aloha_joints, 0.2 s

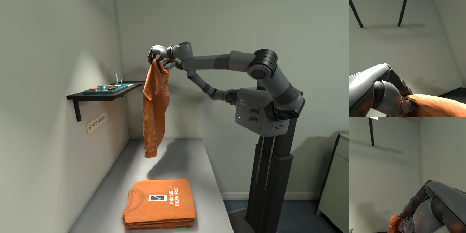R joints -9 81 42 119 30 -48 84, 537 -497 728, 92 2 -38, 32 -57 76, 2, tips 18 30 124, 24 48 124, 6 49 124, -13 48 121. L joints 128 40 -99 78 64 -11 93, 654 -196 755, 34 -71 -61, -68 26 -68, 0, tips 16 -37 124, 24 -52 125, 6 -52 126, -13 -47 121. Torso joints 760. Base. Camera 808 785 722, -26 -92 -29, -96 27 -2
[2.242, 0.701, -1.724, 1.358, 1.111, -0.195, 1.629, 0.00, 0.016, -0.037, 0.124, 0.024, -0.052, 0.125, 0.006, -0.052, 0.126, -0.013, -0.047, 0.121, -0.154, 1.415, 0.733, 2.070, 0.524, -0.833, 1.473, 0.02, 0.018, 0.030, 0.124, 0.024, 0.048, 0.124, 0.006, 0.049, 0.124, -0.013, 0.048, 0.121, 0.760, 0.000, 0.000, 0.000]

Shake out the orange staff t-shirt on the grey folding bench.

[2.154, 0.709, -1.594, 1.349, 0.831, -0.249, 1.670, 0.00, 0.021, -0.069, 0.110, 0.023, -0.033, 0.117, 0.006, -0.043, 0.121, -0.012, -0.047, 0.121, -0.168, 1.391, 0.731, 2.088, 0.521, -0.835, 1.460, 0.00, 0.020, 0.058, 0.113, 0.022, 0.032, 0.116, 0.006, 0.040, 0.120, -0.012, 0.048, 0.121, 0.760, 0.000, 0.000, 0.000]
